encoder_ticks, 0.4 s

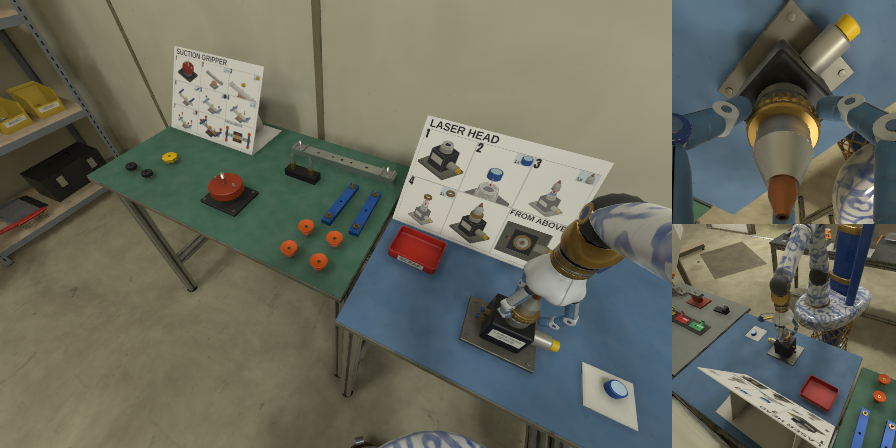R joints -22 15 1 108 0 57 169, 440 163 124, 0 0 -100, -83 -56 0, 57, tips 0 -37 147, 32 18 146, -32 18 146. Torso joints 496. Base. Camera -8 210 668, 44 50 -75, 75 -66 0
1797,2220,2062,3276,2047,2696,3975,57,0,-37,147,32,18,146,-32,18,146,496,0,0,2048

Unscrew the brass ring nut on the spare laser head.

1803,2221,2069,3273,2042,2701,3925,37,0,-9,136,-2,-1,129,1,-1,129,496,0,0,2048
